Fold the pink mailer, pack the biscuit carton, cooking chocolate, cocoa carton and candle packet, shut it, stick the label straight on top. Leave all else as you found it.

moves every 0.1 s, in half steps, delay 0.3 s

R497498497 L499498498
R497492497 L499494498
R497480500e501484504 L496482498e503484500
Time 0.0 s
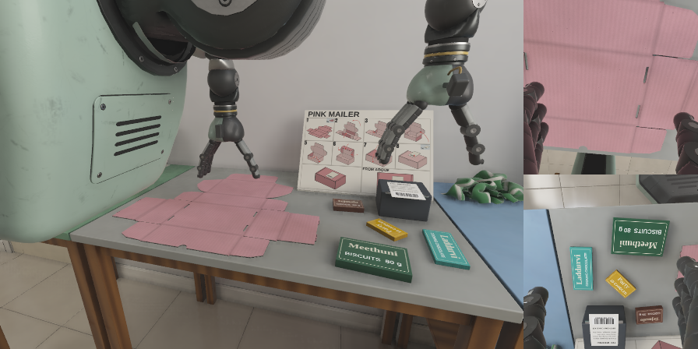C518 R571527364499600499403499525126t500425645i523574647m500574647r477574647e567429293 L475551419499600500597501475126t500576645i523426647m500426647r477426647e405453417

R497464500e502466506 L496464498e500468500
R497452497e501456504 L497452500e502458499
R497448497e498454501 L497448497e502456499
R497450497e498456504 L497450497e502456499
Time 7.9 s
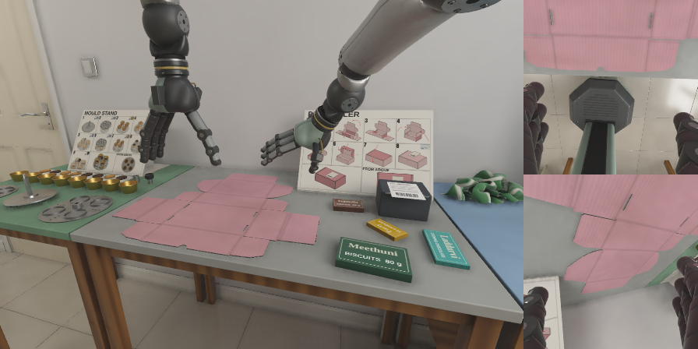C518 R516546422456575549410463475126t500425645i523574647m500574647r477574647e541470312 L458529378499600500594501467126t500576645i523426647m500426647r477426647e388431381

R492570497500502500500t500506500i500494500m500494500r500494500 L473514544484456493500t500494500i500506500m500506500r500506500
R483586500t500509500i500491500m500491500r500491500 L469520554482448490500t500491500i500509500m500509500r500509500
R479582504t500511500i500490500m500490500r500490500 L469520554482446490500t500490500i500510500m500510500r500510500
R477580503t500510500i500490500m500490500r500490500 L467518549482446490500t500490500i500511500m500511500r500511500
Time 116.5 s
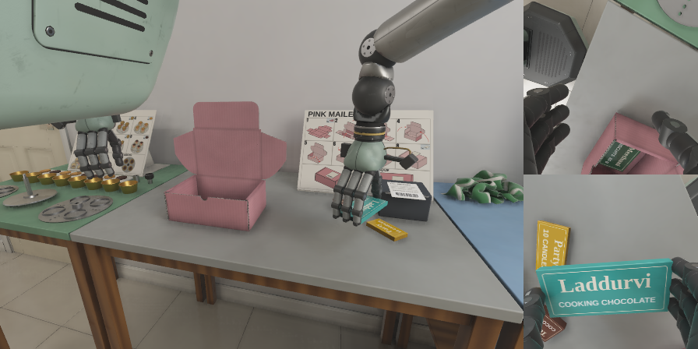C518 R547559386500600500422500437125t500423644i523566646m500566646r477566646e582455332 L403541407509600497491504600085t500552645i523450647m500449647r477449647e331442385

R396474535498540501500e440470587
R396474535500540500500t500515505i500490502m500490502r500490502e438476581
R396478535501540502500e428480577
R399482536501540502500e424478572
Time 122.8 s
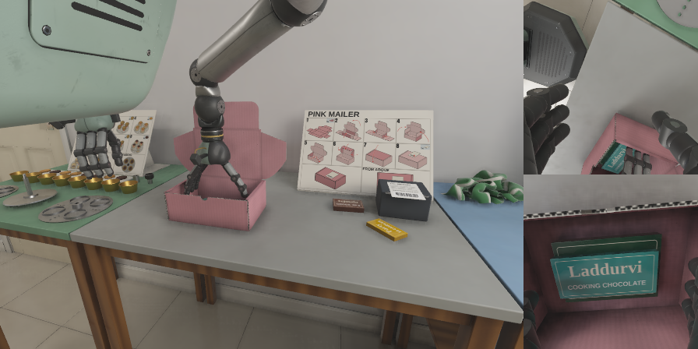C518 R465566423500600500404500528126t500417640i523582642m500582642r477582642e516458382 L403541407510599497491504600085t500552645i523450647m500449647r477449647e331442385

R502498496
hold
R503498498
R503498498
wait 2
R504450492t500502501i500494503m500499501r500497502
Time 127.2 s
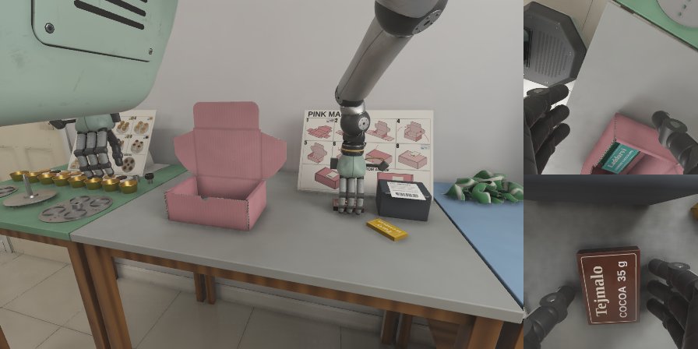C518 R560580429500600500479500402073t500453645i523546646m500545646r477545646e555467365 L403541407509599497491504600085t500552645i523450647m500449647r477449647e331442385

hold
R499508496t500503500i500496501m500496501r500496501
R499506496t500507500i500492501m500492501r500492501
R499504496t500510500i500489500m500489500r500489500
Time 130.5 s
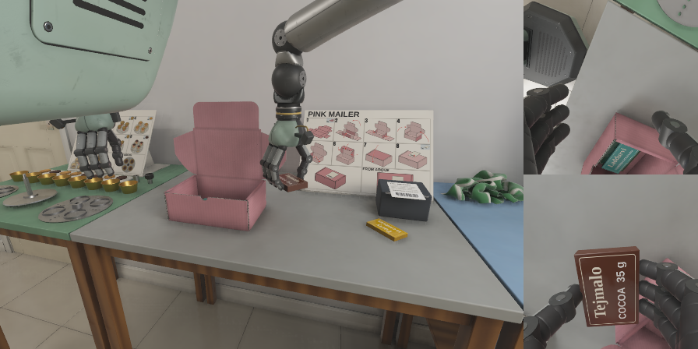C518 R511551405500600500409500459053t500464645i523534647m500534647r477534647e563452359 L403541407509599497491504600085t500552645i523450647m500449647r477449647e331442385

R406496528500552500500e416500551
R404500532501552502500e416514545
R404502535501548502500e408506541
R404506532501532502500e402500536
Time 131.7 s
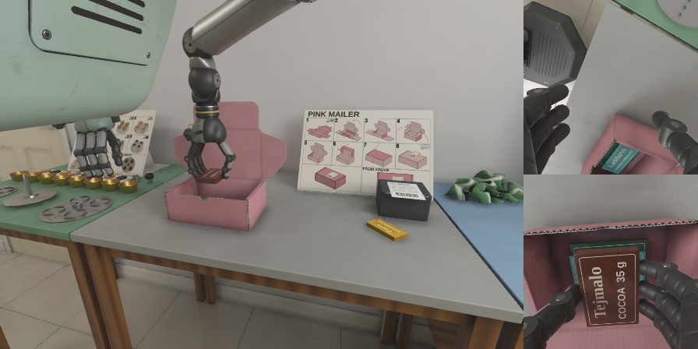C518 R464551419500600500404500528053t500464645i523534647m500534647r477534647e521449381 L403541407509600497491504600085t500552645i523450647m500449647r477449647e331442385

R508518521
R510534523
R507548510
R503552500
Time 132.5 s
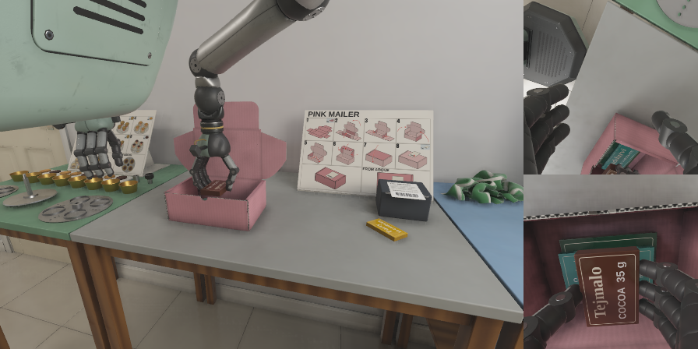C518 R465563423500600500404500528053t500464645i523534647m500534647r477534647e518456382 L403541407510599497491504600085t500552645i523450647m500449647r477449647e331443385

R502516496
R502510496
R500504497
R502500499
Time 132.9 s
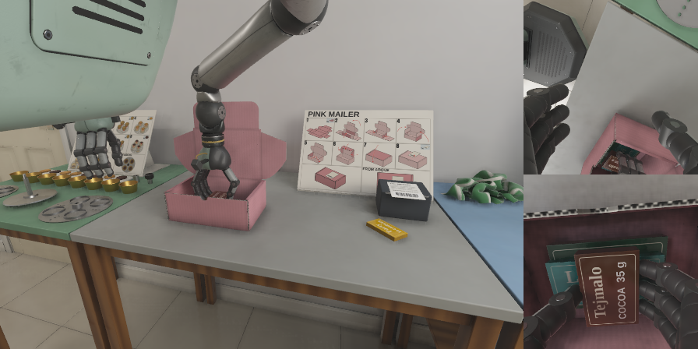C518 R465571423500600500404500528053t500464645i523534647m500534647r477534647e516462382 L403541407510599497491504600085t500552645i523450647m500449647r477449647e331443385

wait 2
Rt500511498i500494499m500494499r500494499
Rt500504500i500498500m500498500r500498500
Rt500499500i500501500m500501500r500501500
hold
R500500497i500501500m500501500r500501500
Rt500499500i500501500m500501500r500501500
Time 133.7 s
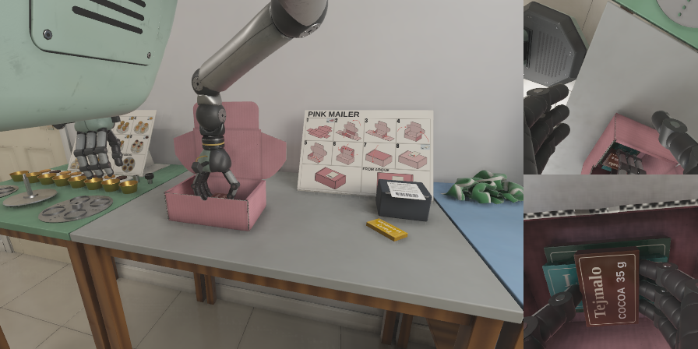C518 R465572423500600500404500528054t500463645i523535647m500534647r477534647e516463382 L403541407510599497491504600085t500552645i523450647m500449647r477449647e331443385

Rt500498500i500504500m500504500r500503500
Rt500493500i500508500m500509500r500508500
Rt500490500i500513500m500513500r500511500
Rt500492500i500513500m500513500r500510500
Rt500496500i500511500m500510500r500507500
Rm500506500r500503500
R502498499m500503500
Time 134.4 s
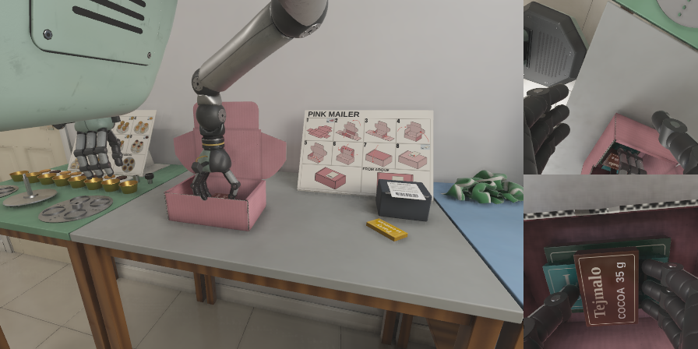C518 R465572423500600500404500528072t500455645i523544647m500544647r477543647e516463382 L403541407510599497491504600085t500552645i523450647m500449647r477449647e331443385

R502490499i500500499m500501499
R500480497i500496500m500497500e496482501
R502462496i500495500m500495500r500499500
R502450496i500495501
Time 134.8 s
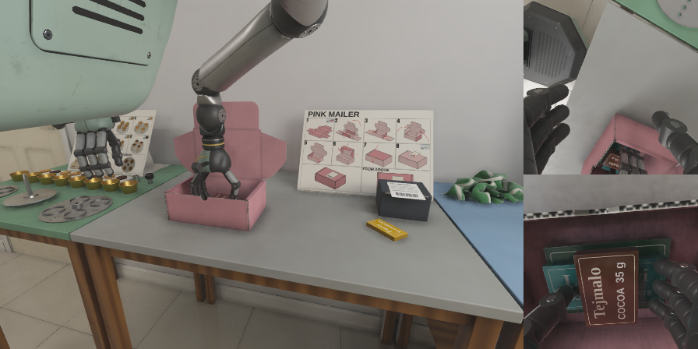C518 R465572423500600500404500528081t500453645i523552647m500551647r477547647e516463382 L403541407510599497491504600085t500552645i523450647m500449647r477449647e331443385

R503464498i500497500m500497500
R502486499m500498500
hold
hold
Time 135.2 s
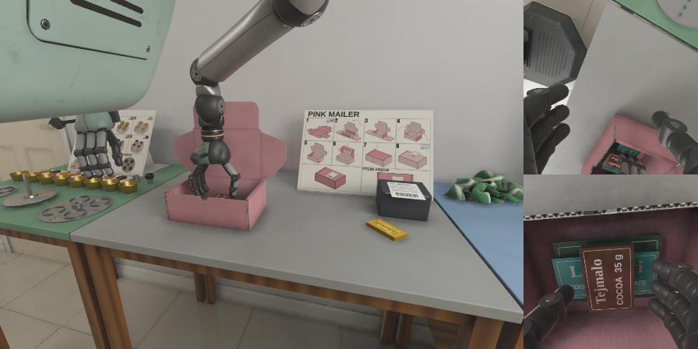C518 R465563423500600500404500528077t500453645i523547647m500548647r477547647e517457382 L403541407510599497491504600085t500552645i523450647m500449647r477449647e331442385

R510456487i500498500m500498500r500499500
R526420475500498500500i500499500m500499500
R557432462500494500500t500505500i500497500m500497500r500497500
R583466450500492500500t500502500i500499500m500499500r500498500e586468471
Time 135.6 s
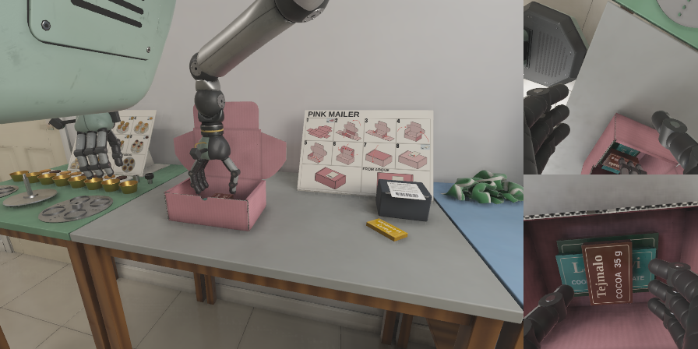C518 R465563423500600500404500528076t500452645i523546646m500546647r477547647e517457382 L403541407510599497491504600085t500552645i523450647m500449647r477449647e331442385

R600484453500486500500t500504500i500497500m500497500r500498500e588474464
R604490459500478500500t500499500i500500501m500499500
R606494465499476498500t500499500i500501500m500499500
R608500467499476498500t500499500i500501500m500501500
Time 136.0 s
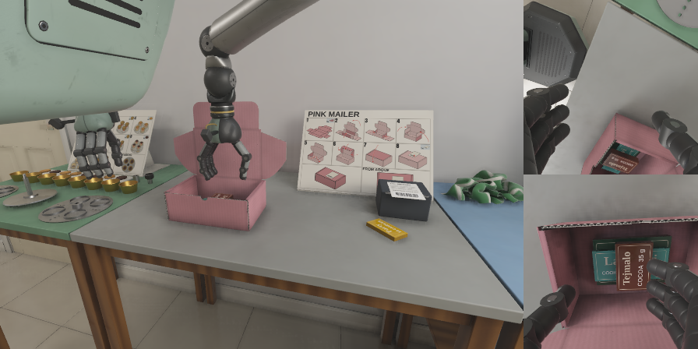C518 R479550414500600501403500523072t500455645i523544646m500544647r477545647e537446375 L403541407510599497491504600085t500552645i523450647m500449647r477449647e331442385

R607500470500476500500
R607500470500476500500e570490443
R608502471499476498500e560486443
R608502471499476498500
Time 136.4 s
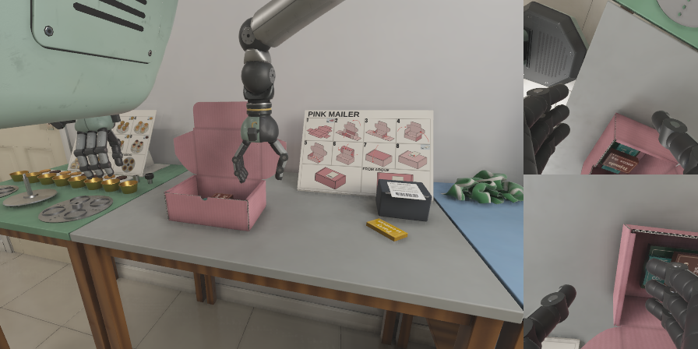C518 R502550407500600501400500505071t500454645i523544647m500544647r477544647e556444364 L403541407510599497491504600085t500552645i523450647m500449647r477449647e331442385

R607502472499476498500
R608502477500476500500
R607504480500476500500e544516442
R609504478499476498500e540514443
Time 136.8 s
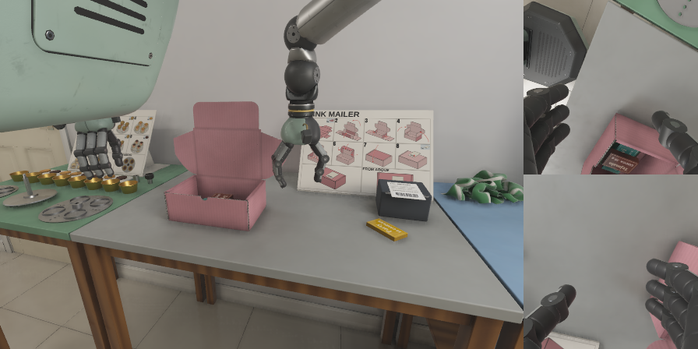C518 R523550402500600500401500489072t500454645i523544647m500544647r477544647e567442353 L403541407509600497491504600085t500552645i523450647m500449647r477449647e331443385

R610506480499476498500
R607506480499478498500e527516452
R606504481502486499500e524522455
R600504480502492499500
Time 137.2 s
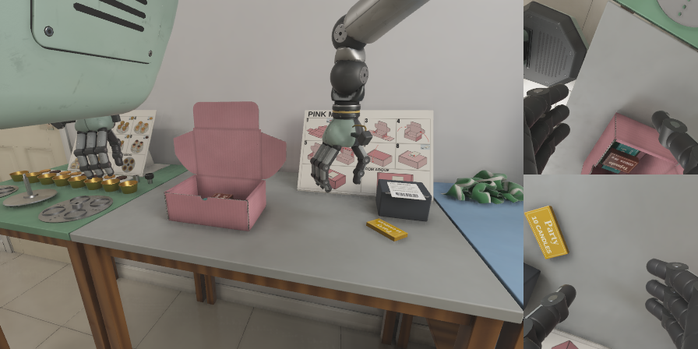C518 R550551397500600500405500469072t500454645i523544647m500544647r477544647e579445336 L403541407509599497491504600085t500552645i523450647m500449647r477449647e331442385

R560500487
R520500493
R499498498499500498500
hold
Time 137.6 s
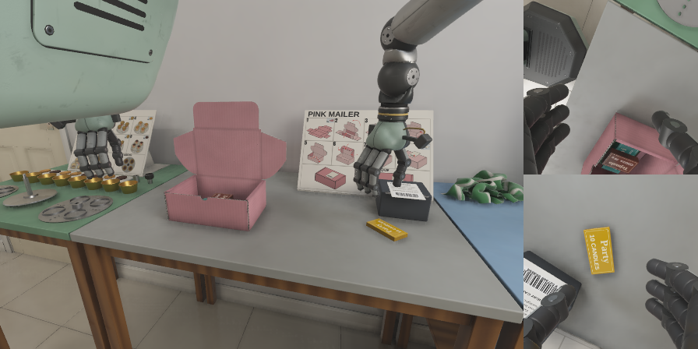C518 R573553393499600500408500460072t500454645i523544647m500544647r477544647e584448327 L403541407509600497491504600085t500552645i523450647m500449647r477449647e331442385

R496502498t500501500i500498500m500498500r500499500
R498526491t500500499i500499500m500499500r500500499
R500552483500498500500t500504500i500498500m500498500r500498500
R500562480t500501500r500499500e504538499
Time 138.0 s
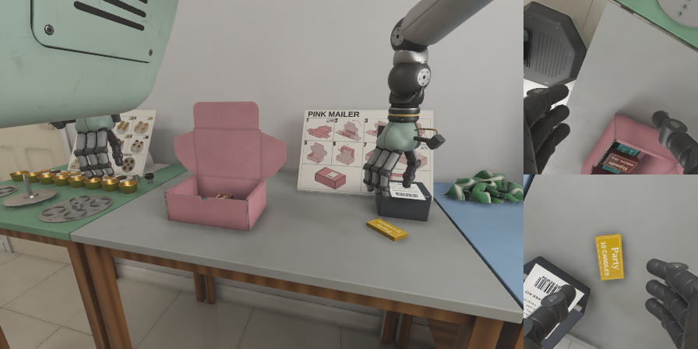C518 R573553393500600500409500459072t500454645i523544647m500544647r477544647e583448327 L403541407509600497491504600085t500552645i523450647m500449647r477449647e331442385

R501564484502498499500i500499500m500499500
R504560499502498499500t500506500i500497500m500497500r500496500
R506556515t500501500i500499500m500499500r500499500
R502546513500498500500t500503500i500498500m500498500r500498500
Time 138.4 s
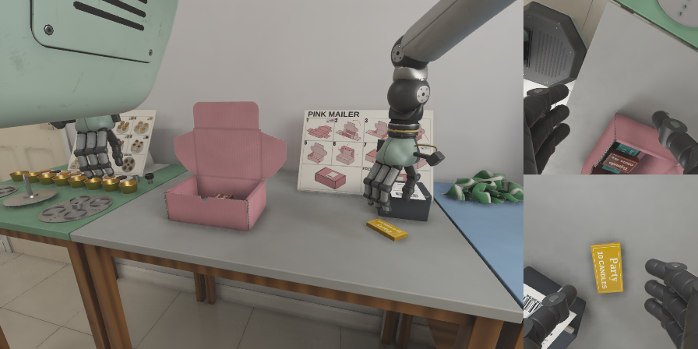C518 R573562391500600500409500459069t500456645i523543647m500543647r477543647e584453327 L403541407509600497491504600085t500552645i523450647m500449647r477449647e331442385

R500538503t500499500
R499526498t500499500
R500516497t500499500
R499508498
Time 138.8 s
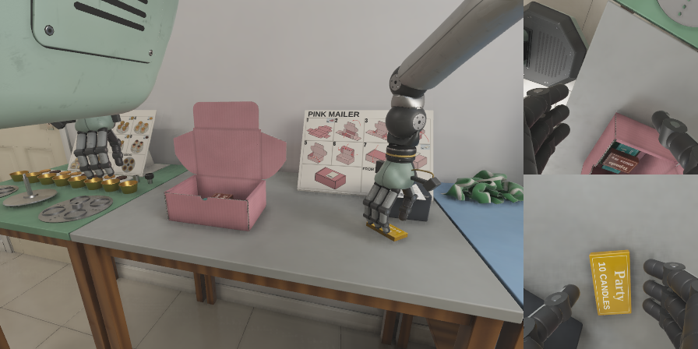C518 R574576392500600499410500457064t500459645i523541647m500541647r477541647e581460333 L403541407509600497491504600085t500552645i523450647m500449647r477449647e331442385

R499504498
hold
hold
Rt500503500i500496500m500496500r500496500
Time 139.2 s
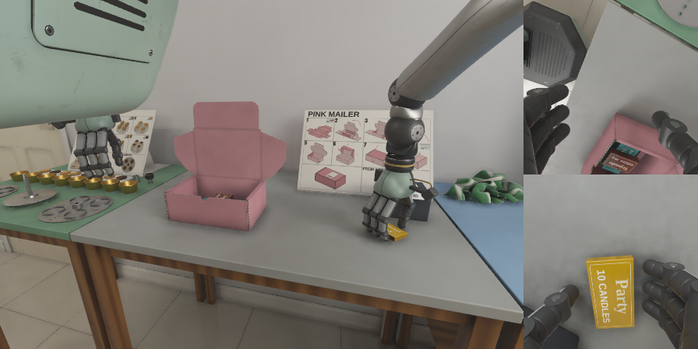C518 R575579392500600500410500457064t500458645i523540646m500540646r477540646e581461333 L403541407509600497491504600085t500552645i523450647m500449647r477449647e331442385

Rt500507500i500493500m500493500r500493500
Rt500510500i500490500m500490500r500490500
Rt500512500i500488500m500488500r500488500
Rt500512500i500488500m500488500r500488500
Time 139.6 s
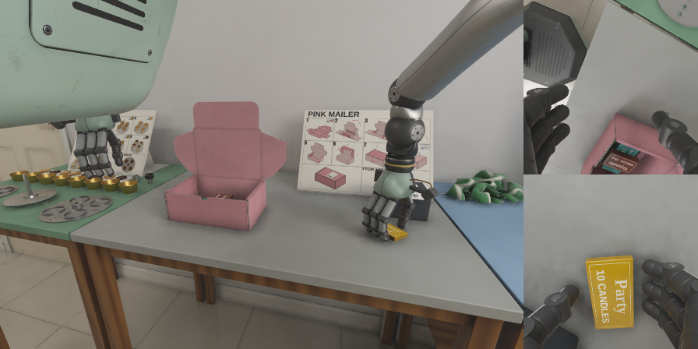C518 R574579392500600500410499457062t500459645i523540646m500539646r477539646e581461334 L403541407509600497491504600085t500552645i523450647m500449647r477449647e331442385

Rt500512500i500488500m500488500r500488500
Rt500502499i500500499m500500499r500500499
Rt500508497i500499499m500498499r500498499
Rt500514495i500497498m500496498r500496498
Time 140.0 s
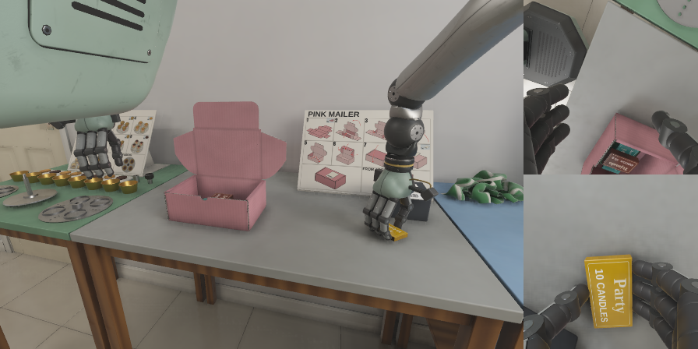C518 R574579392500600500410499457041t500469646i523528647m500528647r477528647e581461334 L403541407509599497491504600085t500552645i523450647m500449647r477449647e331442385

Ri500495499m500494499r500494499
Rt500514497i500492499m500492499r500492499
Rt500513497
hold
R500502497
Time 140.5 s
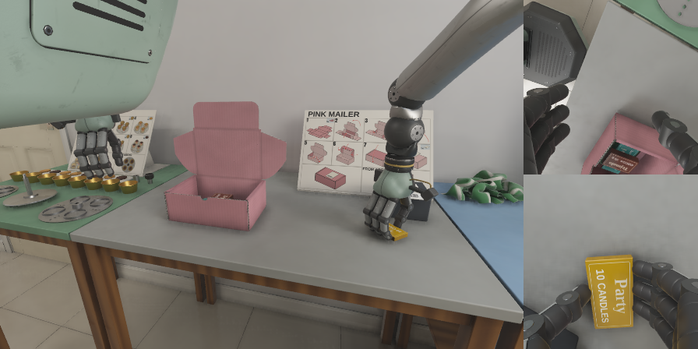C518 R574580392500600500410500457040t500471644i523530646m500529646r477529646e581461334 L403541407509600497491504600085t500552645i523450647m500449647r477449647e331442385

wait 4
R500494497
R500484497
R499470498
R490462497
R455460494500502500500
R417462492500504500500e497482510
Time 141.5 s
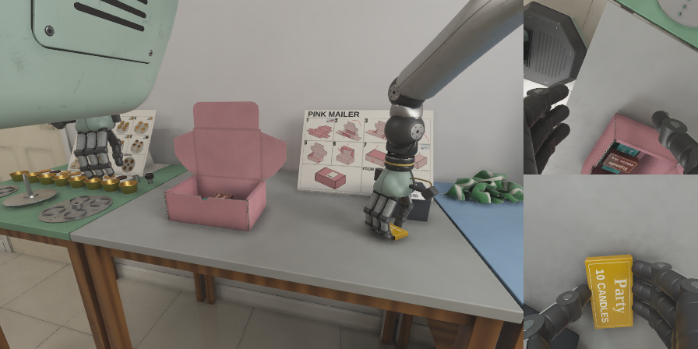C518 R575577392500600500410500457040t500471645i523529646m500529647r477528647e582460332 L403541407509600497491504600085t500552645i523450647m500449647r477449647e331442385

R401462504500512500500
R400462517500520500500
R400462527500522500500
R403464530500522500500
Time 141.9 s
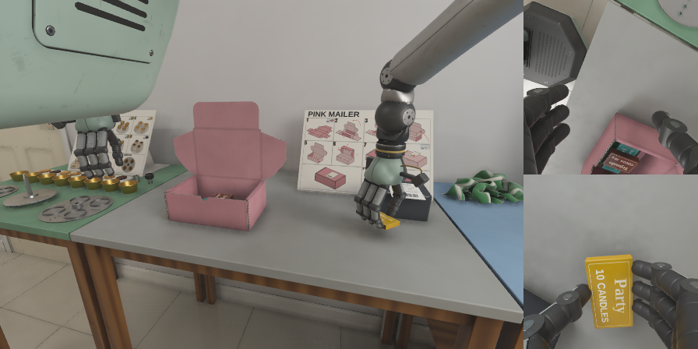C518 R563569391500600500409500459039t500471645i523529646m500529647r477528647e581456333 L403541407509600497491504600085t500552645i523450647m500449647r477449647e331442385

R403464530500524500500e461488562
R403464528501524502500e456486561
R402462526500522503500
R401464524498522501500
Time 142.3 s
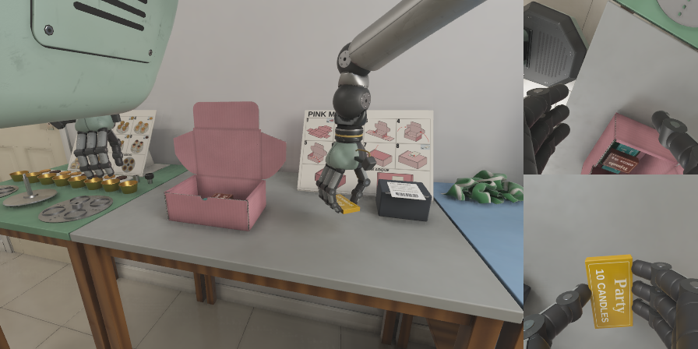C518 R541562398501600500403501476039t500471645i523529646m500529647r477528647e575454344 L403541407509600497491504600085t500552645i523450647m500449647r477449647e331442385

R401470522500524500500
R398474521501524502500e440480560
R397478520501522502500e427476562
R396480521500522500500e423482560
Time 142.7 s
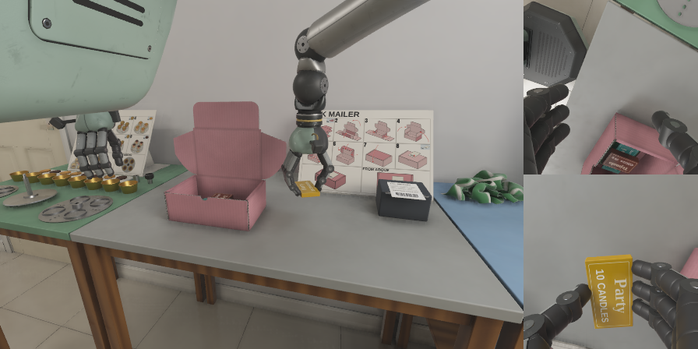C518 R522555403500600500400500491039t500471645i523529646m500529647r477528647e568453354 L403541407509600497491504600085t500552645i523450647m500449647r477449647e331442385

R397486520498524501500e419484556
R396490525501524502500e414484552
R399500526501524502500
R400504527500522500500
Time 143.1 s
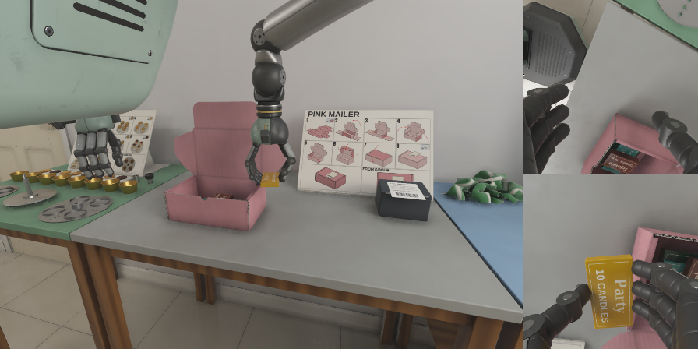C518 R500550408500600500400500508039t500471645i523529646m500529647r477528647e553449367 L403541407509600497491504600085t500552645i523450647m500449647r477449647e331443385

R402506533500512500500
R408506534501504502500
R444504519
R484500505
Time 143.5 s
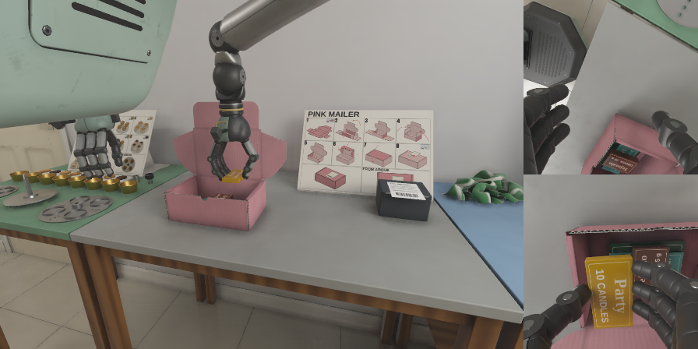C518 R477550414500600500404500526039t500471645i523529646m500529647r477528647e533449377 L403541407509599497491504600085t500552645i523450647m500449647r477449647e331442385

R503498498
hold
hold
hold
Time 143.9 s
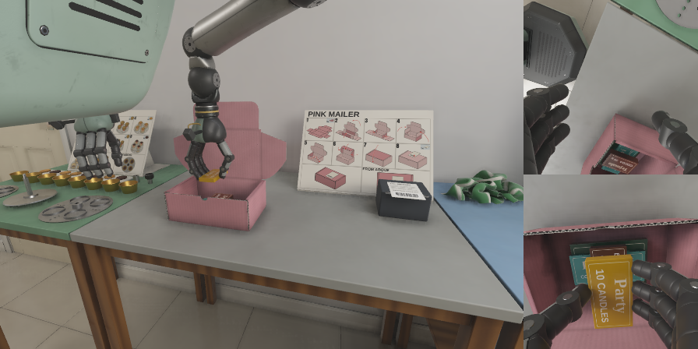C518 R463551419500600500404500528039t500471645i523529646m500529647r477528647e521451381 L402541407510599497491504600085t500552645i523450647m500449647r477449647e331442385

hold
R502498499
R502498499
hold
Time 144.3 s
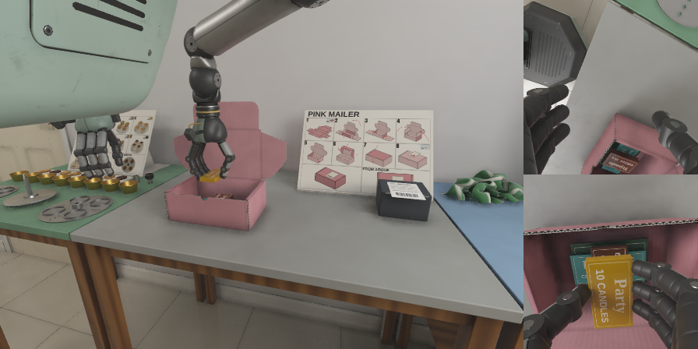C518 R464551419500600500404500528039t500471645i523529646m500529647r477528647e521451381 L403541407510599497491504600085t500552645i523450647m500449647r477449647e331442385

hold
hold
R505512506
R507528512
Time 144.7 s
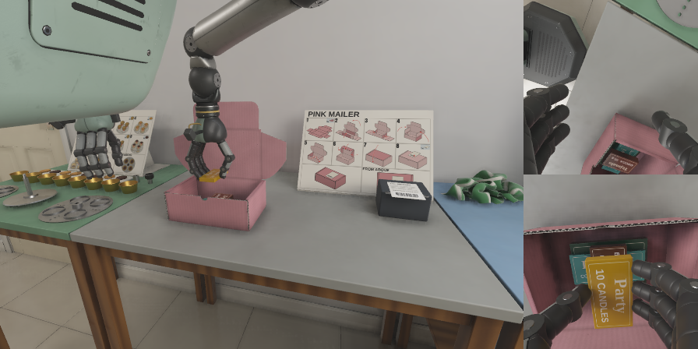C518 R464551419500600500404500528039t500471645i523529646m500529647r477528647e521451381 L403541407510599497491504600085t500552645i523450647m500449647r477449647e331442385

R504550509e482528503
R501566502e479534506
R500554497
R502534496
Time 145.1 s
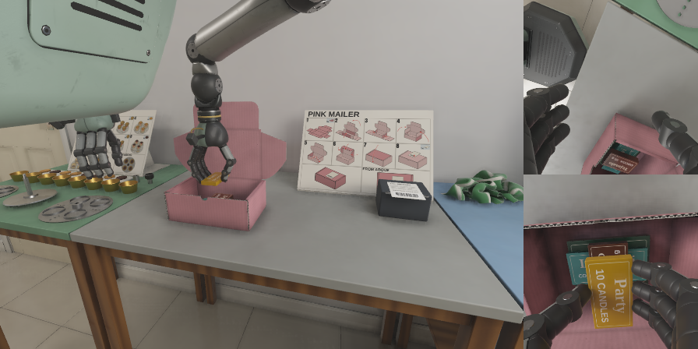C518 R464555421500600500404500528039t500471645i523529646m500529647r477528647e520453381 L403541407510599497491504600085t500552645i523450647m500449647r477449647e331442385

R503520498
R502514496
R502506499
R502502499
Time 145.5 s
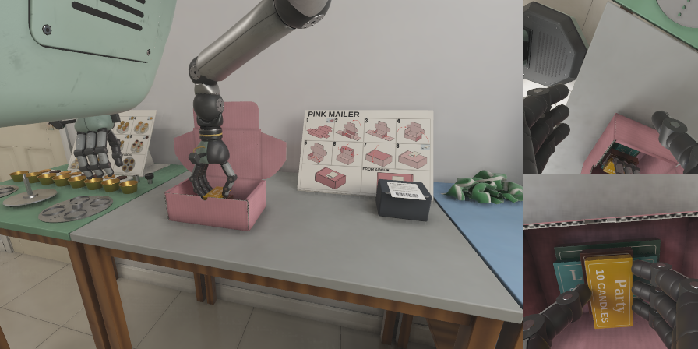C518 R464567421500600500404500528039t500471645i523529646m500529647r477528647e517460382 L403541407510599497491504600085t500552645i523450647m500449647r477449647e331442385

R500500497
hold
Rm500492498r500492498
hold
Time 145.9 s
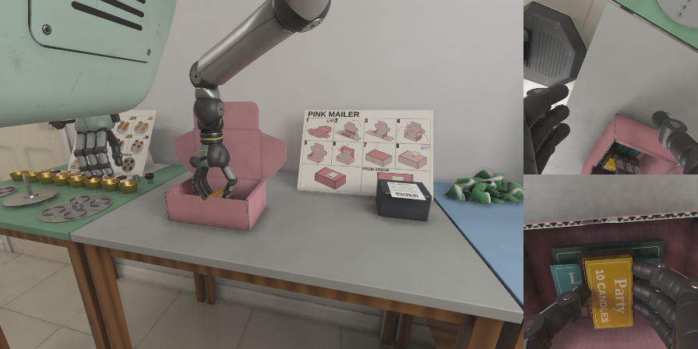C518 R464568421500600500404500528039t500471645i523529646m500529647r477528647e517461382 L403541407510599497491504600085t500552645i523450647m500449647r477449647e331442385

Rt500509498i500495499m500494499r500494499
Rt500503500i500498500m500498500r500498500
Rt500499500i500501500m500501500r500501500
hold
Ri500501500m500501500r500501500
Rt500500499i500501500m500501500r500501500
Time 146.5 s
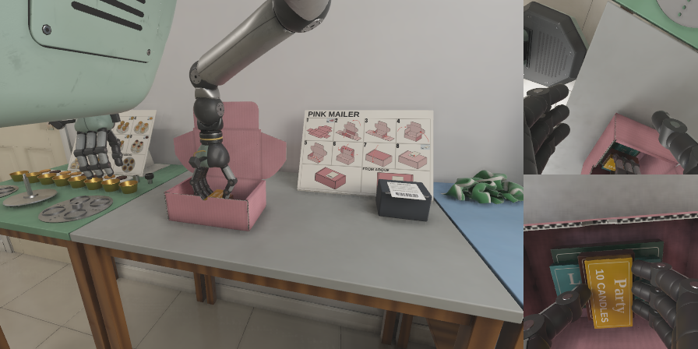C518 R464568421500600500404500528041t500470645i523529647m500529647r477529647e517461382 L403541407510599497491504600085t500552645i523450647m500449647r477449647e331442385

Rt500498500i500503500m500503500r500503500
Rt500493500i500506500m500506500r500506500
Rt500489500i500509500m500509500r500509500
Rt500491500i500507500m500507500
hold
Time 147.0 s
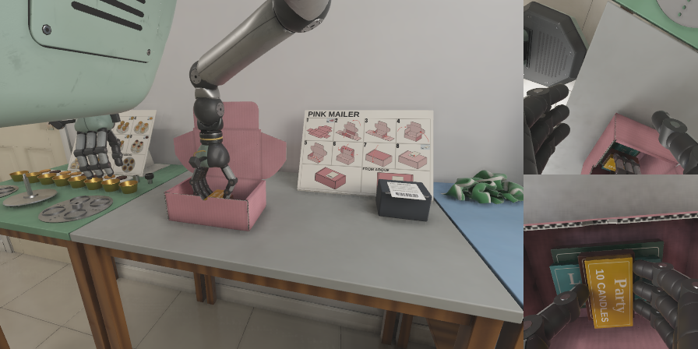C518 R464568421500600500404500528044t500469645i523531647m500531647r477531647e517461382 L403541407510599497491504600085t500552645i523450647m500449647r477449647e331442385

Rt500498500
hold
R502492499
R502480499
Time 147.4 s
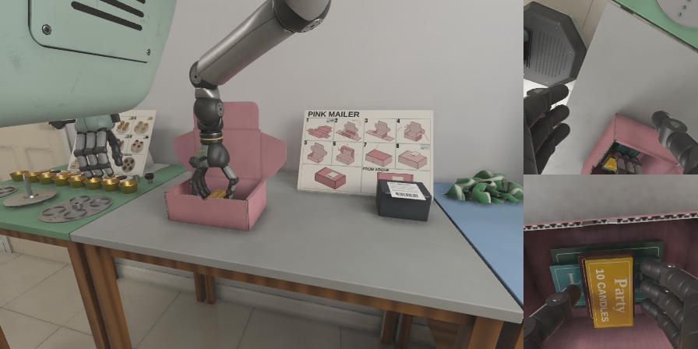C518 R464568421500600500404500528062t500459645i523539647m500539647r477539647e517461382 L403541407510599497491504600085t500552645i523450647m500449647r477449647e331442385

R502460496
R502448496
R500464497
hold
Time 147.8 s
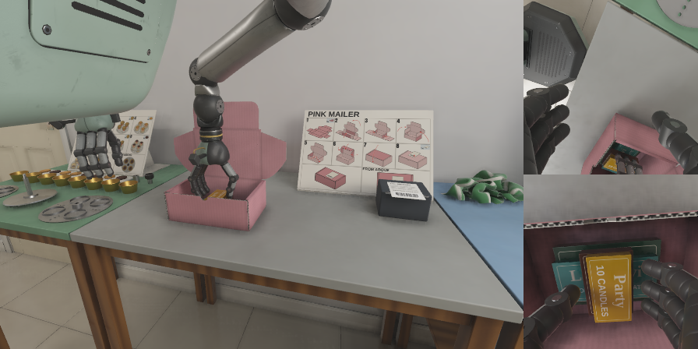C518 R464565421500600500404500528062t500459645i523539647m500539647r477539647e517460382 L403541407510599497491504600085t500552645i523450647m500449647r477449647e331442385

hold
hold
hold
hold
